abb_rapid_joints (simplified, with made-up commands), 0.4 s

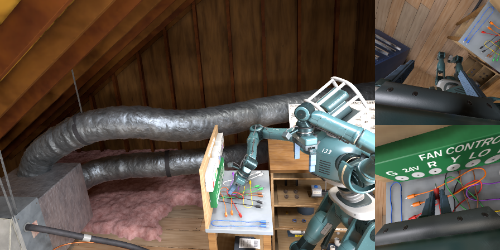R joints 89 46 -102 112 49 -77 92, 529 -210 87, 54 -16 -82, -30 -95 -1, 12. L joints 160 47 -118 98 -42 111 -132, 331 250 448, 0 0 -100, 0 -100 0, 110. Torso joints 376. Base. Camera 886 1316 1038, -10 -94 -32, -98 14 -11
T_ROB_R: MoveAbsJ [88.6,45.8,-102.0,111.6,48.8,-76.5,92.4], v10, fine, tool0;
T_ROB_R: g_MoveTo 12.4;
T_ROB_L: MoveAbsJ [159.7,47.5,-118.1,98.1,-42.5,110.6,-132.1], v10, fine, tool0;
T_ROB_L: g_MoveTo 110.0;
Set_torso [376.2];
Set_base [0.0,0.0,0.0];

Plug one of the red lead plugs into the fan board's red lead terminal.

T_ROB_R: MoveAbsJ [88.2,44.6,-101.6,109.8,49.1,-77.7,94.0], v20, fine, tool0;
T_ROB_R: g_MoveTo 0.4;
Set_base [-0.2,-0.1,0.0];
